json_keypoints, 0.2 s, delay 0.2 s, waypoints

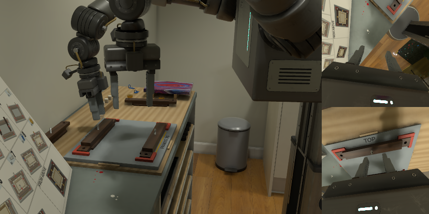R 549 -75 94, -17 1 -99, -11 -99 1, 40. L 399 236 236, 0 0 -100, -96 -28 0, 62. Base. Camera 300 968 472, 5 -95 -32, -100 -5 1
{"right": {"points": [568.4, -76.0, 211.9, 551.8, -45.6, 93.2, 545.2, -104.9, 93.9]}, "left": {"points": [399.3, 236.3, 355.9, 359.7, 224.7, 236.0, 438.3, 247.3, 235.8]}, "base": [0.0, 0.0, 0.000]}

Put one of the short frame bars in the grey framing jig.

{"right": {"points": [533.6, -156.8, 223.6, 543.4, -130.1, 101.6, 492.2, -181.0, 107.8]}, "left": {"points": [399.3, 234.5, 356.4, 360.2, 222.3, 236.4, 438.4, 246.1, 236.3]}}
